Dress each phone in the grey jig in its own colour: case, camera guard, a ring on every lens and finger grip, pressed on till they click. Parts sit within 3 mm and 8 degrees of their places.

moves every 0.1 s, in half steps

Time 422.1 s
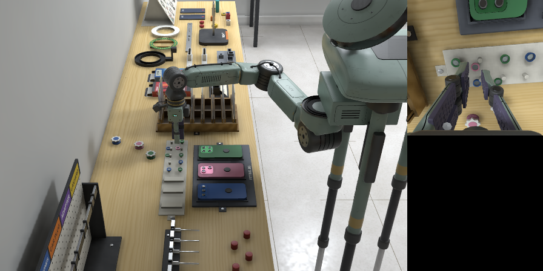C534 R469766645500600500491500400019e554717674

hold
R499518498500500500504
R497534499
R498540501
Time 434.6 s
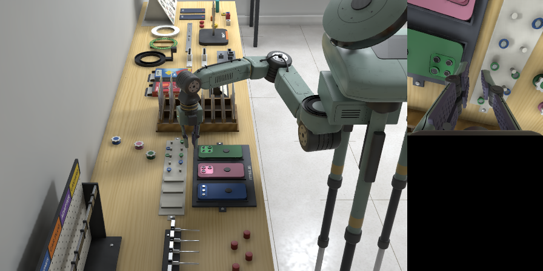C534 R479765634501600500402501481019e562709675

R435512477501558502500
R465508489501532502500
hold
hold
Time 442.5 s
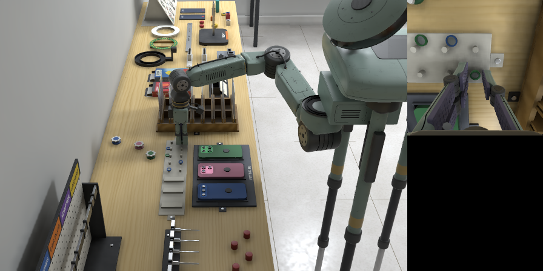C534 R473773654500600500500500600022e560704673

hold
hold
hold
hold
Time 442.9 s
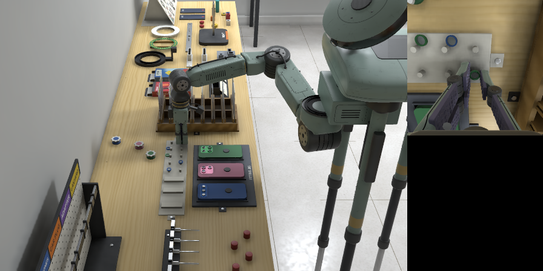C534 R473773654500600500500500600015e560704673

R500500500500500500494
hold
hold
R500488500
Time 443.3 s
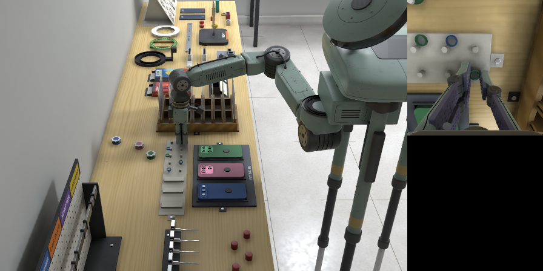C534 R473773654500600500500500600014e560704673

R500468500
R514456488500514500500
R539462467500538500500
R564476445500560500500e547484508
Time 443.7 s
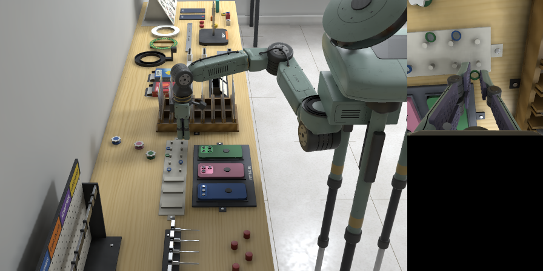C534 R476766651500600500513500599014e564699673

R581492430500574500500e555492510
R577506432497574499500e547512514
R564510445497560499500e534514510
R540510464499540498500
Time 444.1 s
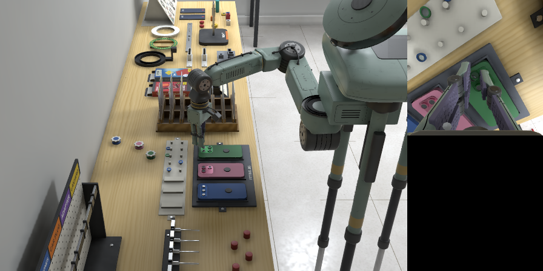C534 R490765639499600500554500584014e574700675

R519506484499518498500
R504502495
hold
hold
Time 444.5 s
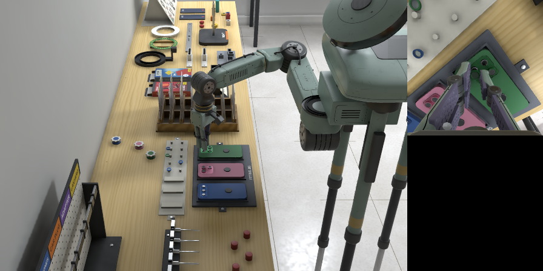C534 R494766635500600500564500577014e574700675

R500510500
R500520500
R499520498
R499512498
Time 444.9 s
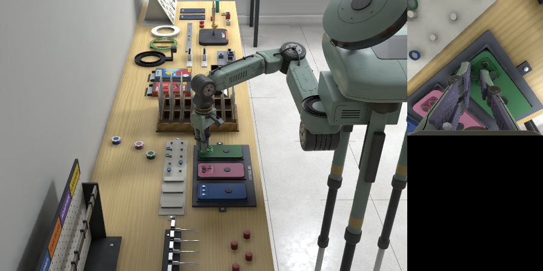C534 R494769635500600500564500577014e574701676

R500508500
hold
hold
hold
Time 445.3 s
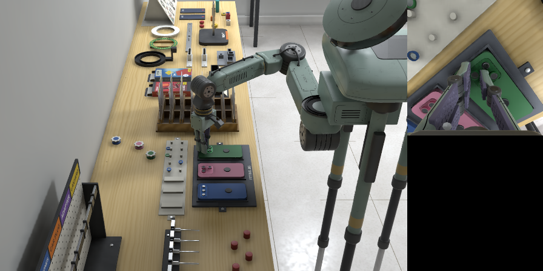C534 R494770635500600500564500577014e574702676

R500502500500502500510
R500502500500502500505
R501502502500500500500
R501502502
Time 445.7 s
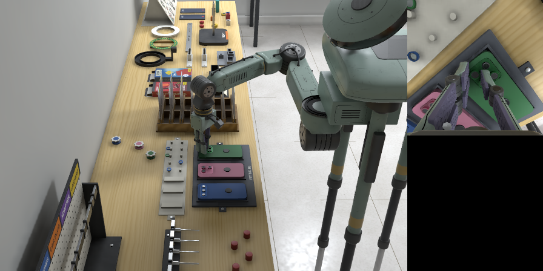C534 R494770635500600500565500576019e574702676

R500498500
R500492500
R495490494
R486494485
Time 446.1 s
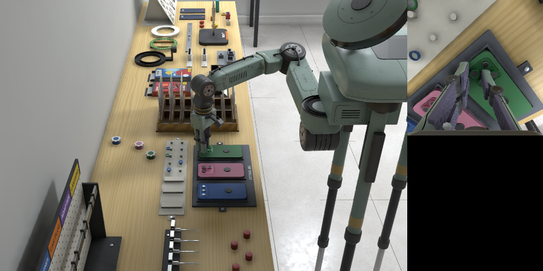C534 R493769635500600500565500576019e574701676

R484502481
R489508488
R498512496
R500514500
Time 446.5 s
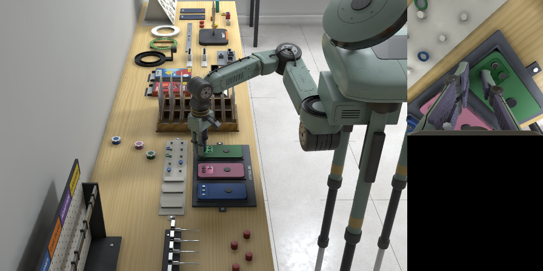C534 R491770632500600500565500576019e570702675

R500514500
hold
hold
R500494500
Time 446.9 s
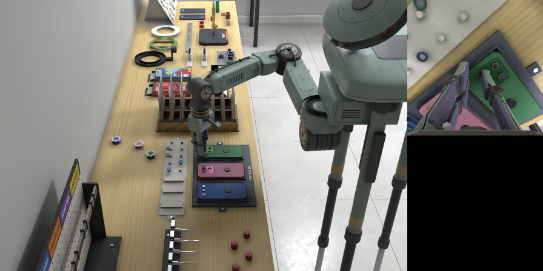C534 R491770632500600501565499576019e570702675

R493478499e500484496
R461466502
R421468504
R388486505e409504475
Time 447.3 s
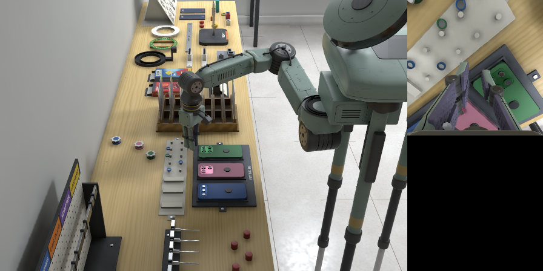C534 R480764633500600500565500576019e564700673

R378502506e398510467
R394510504e412518468
R423514503e437514474
R459510503e470506486
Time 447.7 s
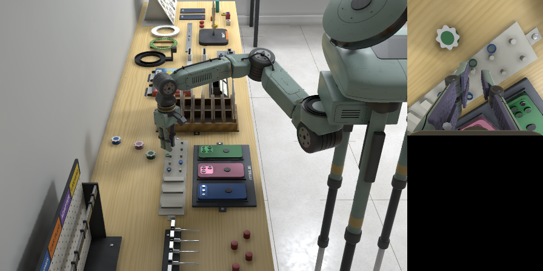C534 R461766634501600500565500576019e545703667

Re491502496
hold
hold
R500518500501500502503
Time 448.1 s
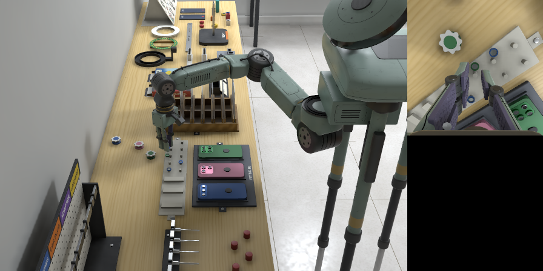C534 R460766634500600500565500576019e544703666

R498536501
R500542500
R500534500
R500522500
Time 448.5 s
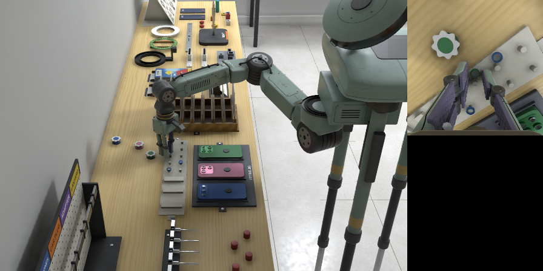C534 R460774634500600500565500576022e544707667

R500512500
R500506500
R500502500
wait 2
R500500500500500500487
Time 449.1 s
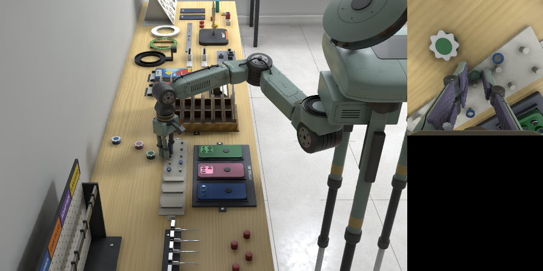C534 R460775634500600500565500576022e544708667

hold
hold
hold
hold
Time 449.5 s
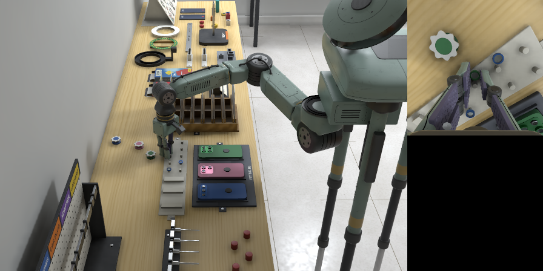C534 R460775634500600500565500576014e544708668

R500500500500500500494
hold
hold
R500486500500500500504
